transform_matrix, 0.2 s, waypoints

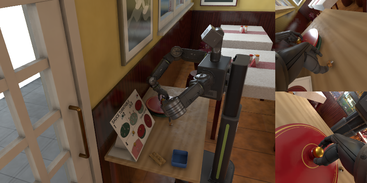R 407 10 89, 0 1 -100, -92 -39 0, 39, tips 13 13 104, 20 65 105, 5 65 106, -8 34 53, -18 33 48. L 269 192 63, 0 0 -100, -23 97 0, 24, tips 12 -14 105, 13 -65 105, 5 -37 62, -8 -34 56, -18 -33 50. Base. Camera -182 1426 994, 44 -76 -47, -87 -49 -3
right matrix: 0.395 -0.919 0.000 0.407 -0.919 -0.395 0.013 0.010 -0.012 -0.005 -1.000 0.089; gripper: 0.039; thumb: 0.013 0.013 0.104; index: 0.020 0.065 0.105; middle: 0.005 0.065 0.106; ring: -0.008 0.034 0.053; little: -0.018 0.033 0.048
left matrix: -0.974 -0.226 -0.002 0.269 -0.226 0.974 0.003 0.192 0.001 0.004 -1.000 0.063; gripper: 0.024; thumb: 0.012 -0.014 0.105; index: 0.013 -0.065 0.105; middle: 0.005 -0.037 0.062; ring: -0.008 -0.034 0.056; little: -0.018 -0.033 0.050
base: 0.000 0.000 0.000

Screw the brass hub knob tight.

right matrix: 0.879 -0.477 0.001 0.408 -0.477 -0.879 -0.005 0.008 0.003 0.004 -1.000 0.091; gripper: 0.040; index: 0.020 0.066 0.105; ring: -0.008 0.034 0.054
left matrix: -0.974 -0.226 0.000 0.269 -0.226 0.974 0.002 0.193 0.000 0.002 -1.000 0.063; little: -0.018 -0.033 0.049
